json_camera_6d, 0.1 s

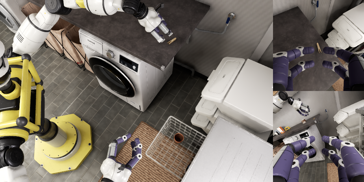R -34 272 1181, 39 -69 61, 83 54 8, 26, tips 29 -26 235, 29 26 235, -29 26 235, -29 -26 234. L 177 -379 1380, 60 22 77, 33 80 -50, 31, tips 29 28 211, 29 -28 211, -29 -28 210, -29 28 210. Camera 1644, -8 -47 -88
{"right": {"position": [-0.034, 0.272, 1.181], "rotation": [0.389, -0.474, -0.790, 0.835, 0.544, 0.084], "gripper": 0.026, "thumb": [0.029, -0.026, 0.235], "index": [0.029, 0.026, 0.235], "middle": [-0.029, 0.026, 0.235], "ring": [-0.029, -0.026, 0.234]}, "left": {"position": [0.177, -0.379, 1.380], "rotation": [0.725, -0.555, -0.408, 0.334, 0.802, -0.496], "gripper": 0.031, "thumb": [0.029, 0.028, 0.211], "index": [0.029, -0.028, 0.211], "middle": [-0.029, -0.028, 0.210], "ring": [-0.029, 0.028, 0.210]}}

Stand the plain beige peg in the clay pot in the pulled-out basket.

{"right": {"position": [-0.017, 0.264, 1.190], "rotation": [0.404, -0.479, -0.780, 0.833, 0.546, 0.096], "gripper": 0.026, "thumb": [0.029, -0.025, 0.235], "index": [0.029, 0.026, 0.235], "middle": [-0.029, 0.026, 0.235], "ring": [-0.029, -0.026, 0.235]}, "left": {"position": [0.195, -0.379, 1.384], "rotation": [0.681, -0.615, -0.397, 0.423, 0.773, -0.472], "gripper": 0.031, "thumb": [0.029, 0.028, 0.211], "index": [0.029, -0.029, 0.211], "middle": [-0.029, -0.029, 0.211], "ring": [-0.029, 0.029, 0.211]}}
